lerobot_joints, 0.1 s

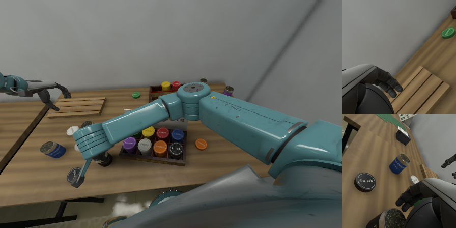R joints 79 -7 -93 95 40 -71 62, 377 187 71, 0 0 -100, 70 71 0, 65, tips 15 7 125, 21 87 125, 4 87 125. L joints 94 46 -90 65 91 -50 -4, 658 316 143, 0 0 -100, -92 38 0, 65, tips 15 -7 125, 22 -87 125, 4 -86 125. Torso joints 308. Base. Head -20 51. Camera 139 -26 517, 58 -22 -78, -35 -94 0
{"right_j1.pos": 78.8, "right_j2.pos": -6.9, "right_j3.pos": -93.2, "right_j4.pos": 94.7, "right_j5.pos": 39.6, "right_j6.pos": -71.2, "right_j7.pos": 61.9, "right_grip.pos": 68, "right_thumb_x.pos": 15.2, "right_thumb_y.pos": 6.6, "right_thumb_z.pos": 124.6, "right_index_x.pos": 21.0, "right_index_y.pos": 86.8, "right_index_z.pos": 125.4, "right_middle_x.pos": 4.2, "right_middle_y.pos": 86.7, "right_middle_z.pos": 125.4, "left_j1.pos": 93.9, "left_j2.pos": 45.8, "left_j3.pos": -89.8, "left_j4.pos": 65.3, "left_j5.pos": 91.3, "left_j6.pos": -50.1, "left_j7.pos": -3.7, "left_grip.pos": 67, "left_thumb_x.pos": 15.3, "left_thumb_y.pos": -6.8, "left_thumb_z.pos": 124.6, "left_index_x.pos": 21.6, "left_index_y.pos": -86.7, "left_index_z.pos": 125.5, "left_middle_x.pos": 4.2, "left_middle_y.pos": -86.0, "left_middle_z.pos": 125.3, "t1.pos": 307.7, "forward.pos": 0.0, "left.pos": 0.0, "turn_left.pos": 0.0, "pan.pos": -20.2, "tilt.pos": 51.5}

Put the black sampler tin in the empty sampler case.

{"right_j1.pos": 76.9, "right_j2.pos": -6.9, "right_j3.pos": -92.6, "right_j4.pos": 94.3, "right_j5.pos": 38.0, "right_j6.pos": -71.6, "right_j7.pos": 60.8, "right_grip.pos": 50, "right_thumb_x.pos": 15.2, "right_thumb_y.pos": 12.9, "right_thumb_z.pos": 124.6, "right_index_x.pos": 21.0, "right_index_y.pos": 80.0, "right_index_z.pos": 125.4, "right_middle_x.pos": 4.2, "right_middle_y.pos": 80.0, "right_middle_z.pos": 125.4, "left_j1.pos": 93.9, "left_j2.pos": 45.8, "left_j3.pos": -89.8, "left_j4.pos": 65.4, "left_j5.pos": 91.3, "left_j6.pos": -50.2, "left_j7.pos": -3.7, "left_grip.pos": 67, "left_thumb_x.pos": 15.3, "left_thumb_y.pos": -6.9, "left_thumb_z.pos": 124.6, "left_index_x.pos": 21.5, "left_index_y.pos": -86.7, "left_index_z.pos": 125.5, "left_middle_x.pos": 4.3, "left_middle_y.pos": -86.1, "left_middle_z.pos": 125.3, "t1.pos": 307.4, "forward.pos": 0.0, "left.pos": -0.2, "turn_left.pos": 0.0, "pan.pos": -20.2, "tilt.pos": 51.5}
